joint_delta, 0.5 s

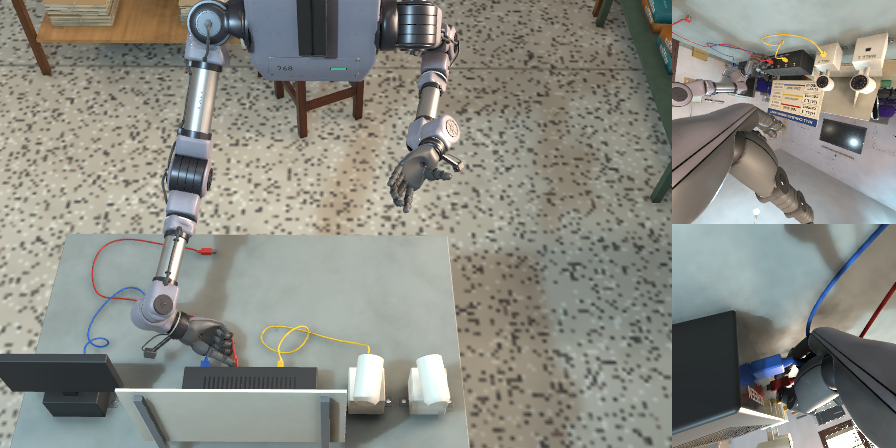R joints 38 10 39 65 -80 127, 619 -183 47, 60 80 -9, -52 29 -80, 0, tips 10 38 123, 21 58 125, 5 45 63, -12 43 56, -28 40 51. L joints -49 17 134 -35 18 -86, 334 251 335, 86 10 50, -36 82 45, 96, tips 15 12 123, 26 -105 124, 5 -106 125, -16 -106 122, -40 -102 103. Torso joints 529. Base. Camera 1348 51 1605, -59 0 -81, -1 100 1

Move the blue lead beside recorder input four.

R445498601486503530502t505492501i501506500m500499510r500497507l500499506 L500500500501500499500t500500500 B500500500
